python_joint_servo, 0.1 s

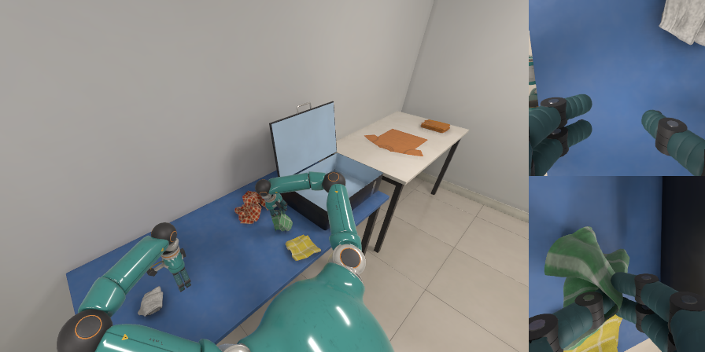R joints 134 75 -105 98 -90 99 -43, 535 -363 142, -1 -48 -88, -2 -88 48, 0, tips 0 -7 145, 12 4 146, -12 4 146. L joints 153 78 -109 111 -61 83 56, 464 203 203, 1 -1 -100, 100 0 1, 40, tips 0 29 146, 12 -28 146, -12 -28 146. Torso joints 366. Base. Camera -150 317 1011, 64 -53 -56, -65 -76 -1
right.servo_j([2.343, 1.313, -1.831, 1.716, -1.568, 1.724, -0.742])
right.gripper.move(0.000)
right.move_thumb(0.000, -0.007, 0.145)
right.move_index(0.012, 0.004, 0.146)
right.move_middle(-0.012, 0.004, 0.146)
left.servo_j([2.665, 1.354, -1.896, 1.936, -1.067, 1.441, 0.985])
left.gripper.move(0.040)
left.move_thumb(0.000, 0.029, 0.146)
left.move_index(0.012, -0.028, 0.146)
left.move_middle(-0.012, -0.028, 0.146)
torso.move(0.366)
base.move(0.000, 0.000, 0.000)

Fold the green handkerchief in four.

right.servo_j([2.326, 1.364, -1.874, 1.687, -1.670, 1.719, -0.832])
right.move_thumb(0.000, 0.025, 0.123)
right.move_index(0.012, -0.022, 0.131)
right.move_middle(-0.012, -0.021, 0.131)
left.move_thumb(0.000, 0.029, 0.145)
